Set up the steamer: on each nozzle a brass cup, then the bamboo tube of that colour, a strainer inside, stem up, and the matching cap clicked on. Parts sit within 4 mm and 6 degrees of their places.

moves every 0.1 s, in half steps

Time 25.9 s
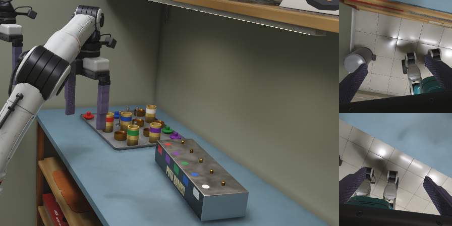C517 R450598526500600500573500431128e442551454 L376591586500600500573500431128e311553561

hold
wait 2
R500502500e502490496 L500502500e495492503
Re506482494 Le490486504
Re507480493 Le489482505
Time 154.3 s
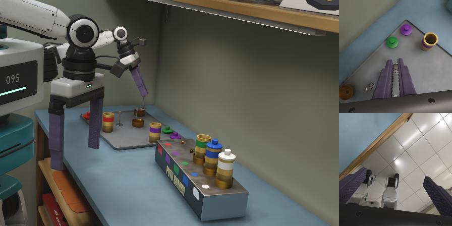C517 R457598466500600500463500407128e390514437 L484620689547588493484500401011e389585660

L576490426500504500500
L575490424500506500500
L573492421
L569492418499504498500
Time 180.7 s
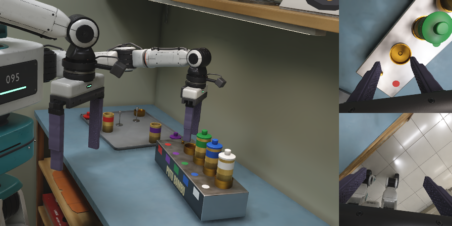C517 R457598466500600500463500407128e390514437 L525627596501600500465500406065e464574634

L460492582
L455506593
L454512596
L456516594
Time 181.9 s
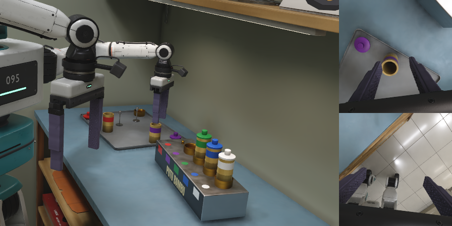C517 R457598466500600500463500407128e390514437 L498635655500600500465500406061e424575660

L479508542
L490504521
hold
L501500502
hold
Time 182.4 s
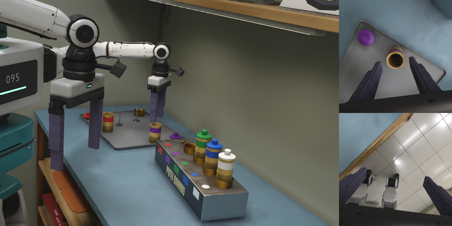C517 R457598466500600500463500407128e390514437 L496636660500600500465500406061e421575660

L500502500
L500514500
L500526500
L500538500
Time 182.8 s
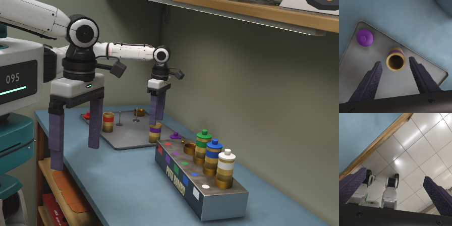C517 R457598466500600500463500407128e390514437 L496640660500600500465500406061e421575660

L500542500
L499536498
L501524497500500500473
L500512500
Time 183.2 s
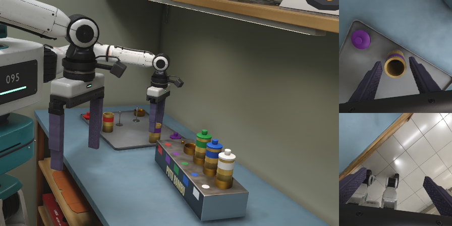C517 R457598466500600500463500407128e390514437 L496647659500600500465500406061e421575660

L501504502
hold
L500500500
hold
hold
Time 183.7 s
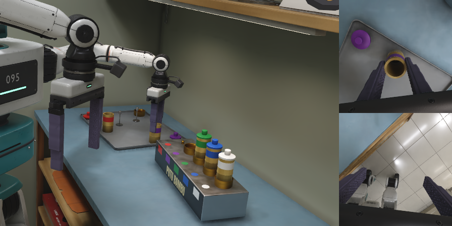C517 R457598466500600500463500407128e390514437 L496647660500600500465500406043e421575660

hold
hold
L501484497
L504464491
L514450470
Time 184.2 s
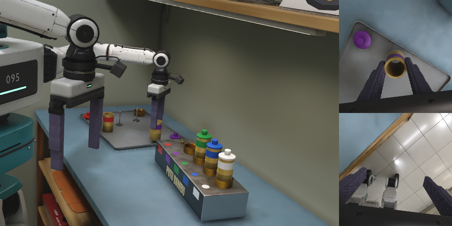C517 R457598466500600500463500407128e390514437 L496642658500600500465500406043e421575660

L524446449
L533444432
L539444420
L541446415
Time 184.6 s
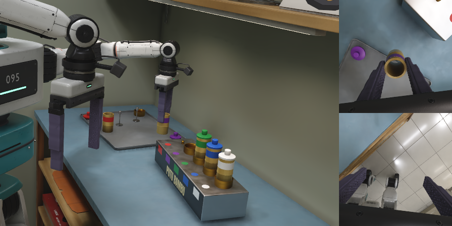C517 R457598466500600500463500407128e390514437 L504629642500600500465500406043e430575658

L541448415
L541452412
L544460408
L545470407
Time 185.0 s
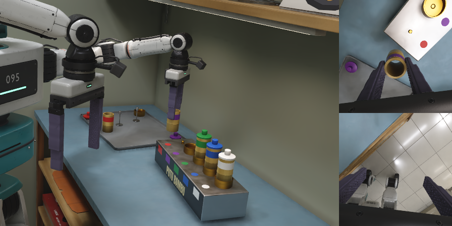C517 R457598466500600500463500407128e390514437 L513620623500600500465500406043e444574651

L547474406e567488453
L546476404e564480448
L546478404e563486443
L545486410e556492443
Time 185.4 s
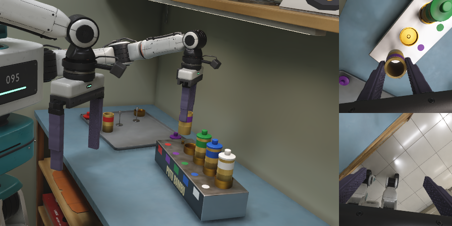C517 R457598466500600500463500407128e390514437 L522615602499600500465500406043e459571639

L538500419
L530512438
L519518459
L510514482
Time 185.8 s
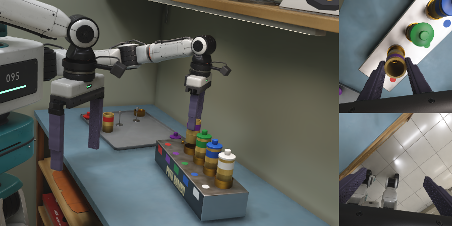C517 R457599466500600500463500407128e390513437 L528617590499600500465500406043e467571629

hold
L500500500
hold
L500500500
L500506500
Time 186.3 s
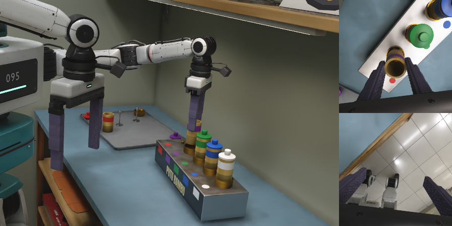C517 R457598466500600500463500407128e390513437 L528618590500600500465500406043e468571629

L500512500
L501516502
L501518502
L500520500
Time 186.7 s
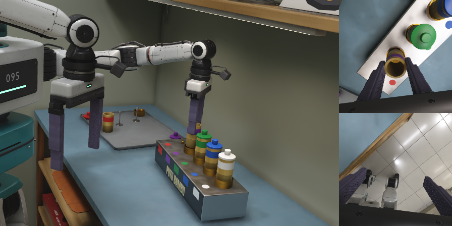C517 R457598466500600500463500407128e390513437 L528621590500600500465500406043e467572629

L500520500
L500512500
hold
hold
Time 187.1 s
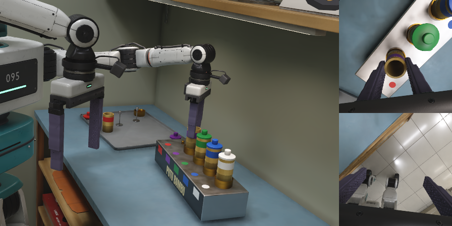C517 R457598466500600500463500407128e390513437 L528624590500600500465500406043e467573630

L500500500500500500512
hold
hold
hold
hold
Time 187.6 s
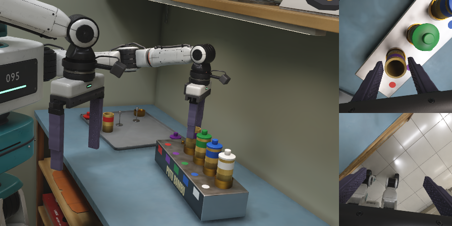C517 R457598466500600500463500407128e390513437 L528624590500600500465500406055e467573630

hold
L500490500
L500472500
L496454505499500498500
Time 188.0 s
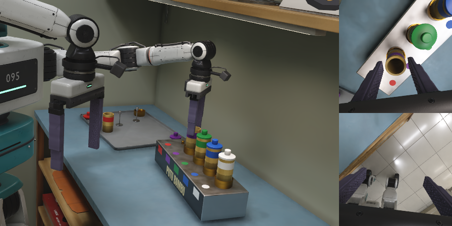C517 R457598466500600500463500407128e390513437 L528620590500600500465500406055e467572629

L490444514
L477452534500500496473
L463472557497500492500
L452498573496500490500
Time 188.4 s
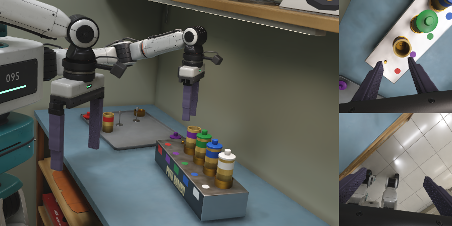C517 R457598466500600500463500407128e390513437 L522611599505600499465500406055e462571636

L446526582496500490500
L444538583496500493500
L445538585496500493500
L443532586496500490500e390510558
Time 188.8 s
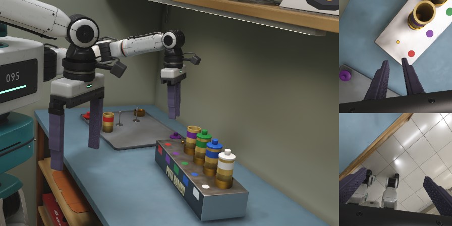C517 R457598466500600500463500407128e390513437 L510619618512599496465500406028e442573653

L441524590495500489500e389510549
L439518591496500490500e389510538
L441516590496500490500e391510527
L441516590496500490500e392514512
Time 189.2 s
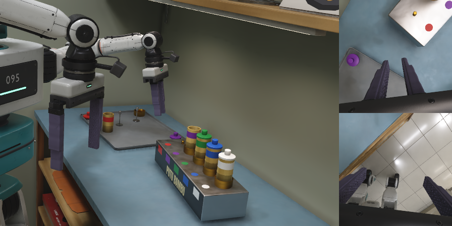C517 R457598466500600500463500407128e390514437 L498623638520598492465500406028e417576661

L439516591496500490500e397514506
L441514590495500489500e405516499
L441516590495500489500e408516492
L441516590498500489500e421518488
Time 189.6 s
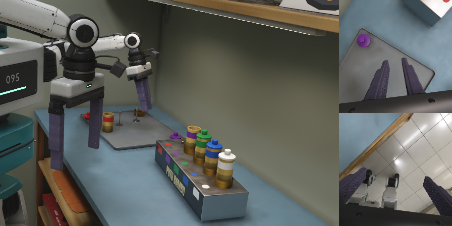C517 R457598466500600500463500407128e390514437 L485626658529595489465500406028e395579662

L441516590498500489500e429518486
L439516591496500490500e440522484
L439514591496500490500e449522483
L441516590496500490500e465520487
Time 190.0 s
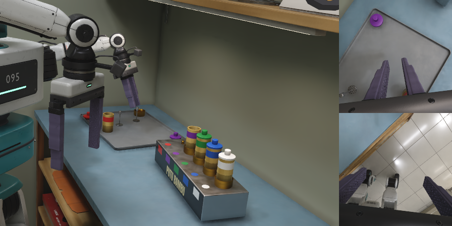C517 R457598466500600500463500407128e390514437 L472630678536592486464500407028e381584658

L441516590498500489500
L443516586498500489500
L446518582498500489500
L456522568497500492500
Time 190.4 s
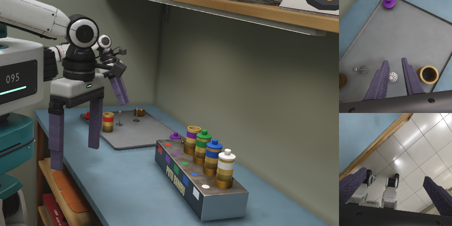C517 R457598466500600500463500407128e390514437 L460633696544588483464500407028e377588657

L470526545500500496500
L485522524
hold
L499502503
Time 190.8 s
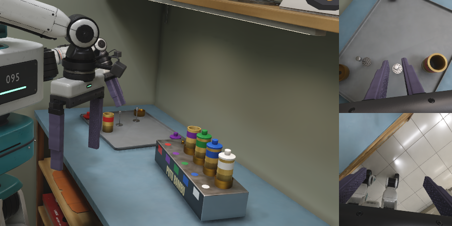C517 R457598466500600500463500407128e390514437 L457637701545588483464500407028e378589656

hold
hold
L502516499
L503530501
L501532502
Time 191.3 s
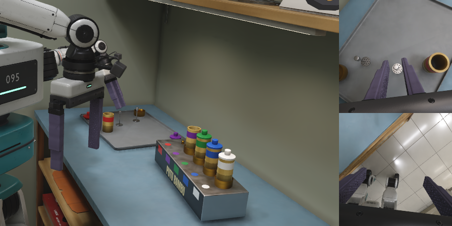C517 R457598466500600500463500407128e390514437 L457640701545588483464500407028e378590656

L500526500500500500472
L500516500
L500506500
L500502500
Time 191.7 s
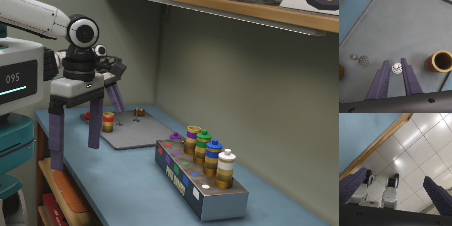C517 R457598466500600500463500407128e390514437 L457644701544588483464500407014e378592656

hold
hold
hold
hold
L502484496
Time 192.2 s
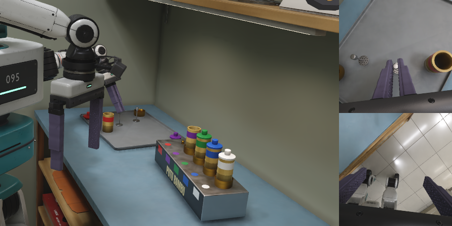C517 R457598466500600500463500407128e390514437 L457644701545588483464500407011e378592656

L506466491500498500500
L520458475
L535458459499496498500
L551460439499494498500
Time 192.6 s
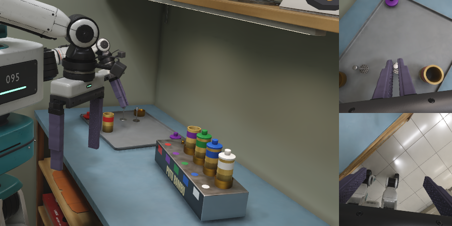C517 R457598466500600500463500407128e390514437 L463635694545588485467500406011e377590656

L560464426500494500500
L563466420498494501500
L563464420497492499500
L563464420499492498500e520492509
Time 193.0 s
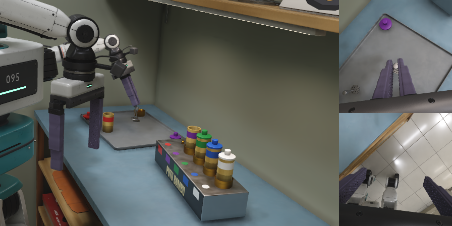C517 R457598466500600500463500407128e390514437 L476627677546588487472500404011e378587657

L562466418499494498500e528494511
L562466418499494498500e535486513
L560464419499492498500e545482514
L558464416500492500500e552484514
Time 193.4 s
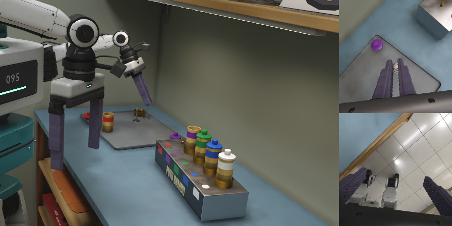C517 R457598466500600500463500407128e390514437 L489620658547588490478501403011e385584659

L558464416500494500500
L556466417497494499500
L556466417497492499500
L555466415499492498500
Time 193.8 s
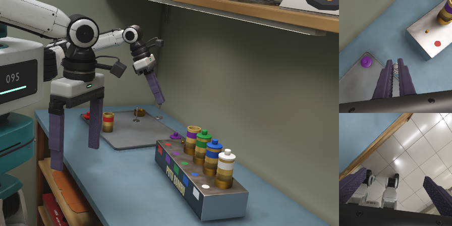C517 R457598466500600500463500407128e390514437 L501612640547588492483500401011e399579662

L555464415500494500500
L554464413500494500500
L554466413499492498500
L553466412499492498500
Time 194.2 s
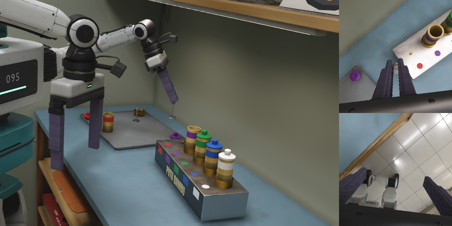C517 R457598466500600500463500407128e390514437 L513605621547588495488500401011e419575661

L551466413500494500500
L551464413500494500500
L550466414499492498500
L545476414499492498500
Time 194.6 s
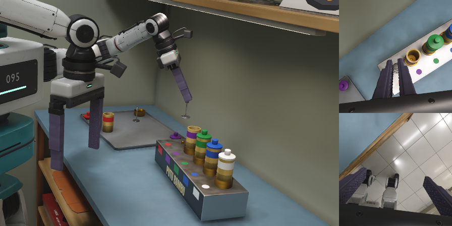C517 R457598466500600500463500407128e390514437 L523597601547588497494500400011e442573653

L542490421499494498500
L533506441
L521516463500498500500e525494479
L508514483
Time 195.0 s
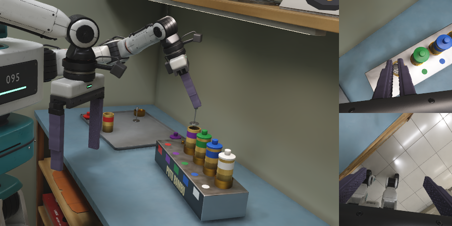C517 R457599466500600500463500407128e390514437 L529599590547588498497500400011e454571644

hold
hold
L500500500
hold
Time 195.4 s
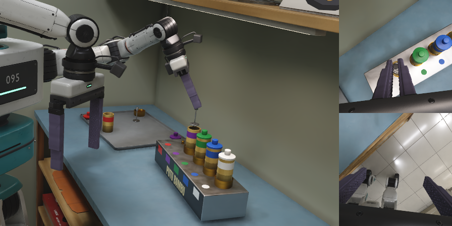C517 R457598466500600500463500407128e390514437 L529599590548588498496500400011e454571644

L500506500
L499512503
L499518503
L498522501
